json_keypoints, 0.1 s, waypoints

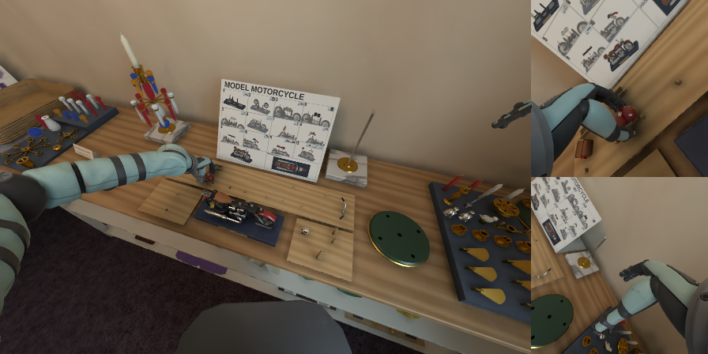R 377 -456 1148, 0 0 -100, 100 0 0, 81, tips 13 -10 103, 18 89 104, 3 90 105. L 600 194 802, 0 0 -100, -93 37 0, 37, tips 13 -14 104, 20 -64 106, 5 -63 106. Base. Head -2 44. Camera 139 -4 1363, 62 -2 -78, -3 -100 0
{"right": {"points": [377.4, -456.9, 1268.5, 326.6, -456.3, 1148.7, 427.2, -456.3, 1148.3], "thumb": [12.6, -10.3, 103.3], "index": [17.8, 89.0, 104.3], "middle": [3.4, 89.6, 105.3]}, "left": {"points": [599.6, 193.7, 921.9, 573.3, 204.5, 801.9, 626.2, 183.5, 801.9], "thumb": [12.9, -14.0, 104.4], "index": [20.5, -64.0, 105.7], "middle": [5.4, -63.1, 105.7]}, "base": [0.0, 0.0, 0.000], "head": [-0.034, 0.769]}

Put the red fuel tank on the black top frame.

{"right": {"points": [377.7, -456.6, 1268.0, 327.2, -456.4, 1148.1, 427.8, -456.5, 1147.9]}, "left": {"points": [599.0, 194.5, 922.8, 576.3, 203.8, 802.7, 623.1, 185.3, 803.0], "thumb": [12.8, -16.9, 104.4], "index": [20.5, -59.9, 105.6], "middle": [5.4, -59.5, 105.7]}, "base": [0.0, 0.3, 0.000], "head": [-0.033, 0.769]}
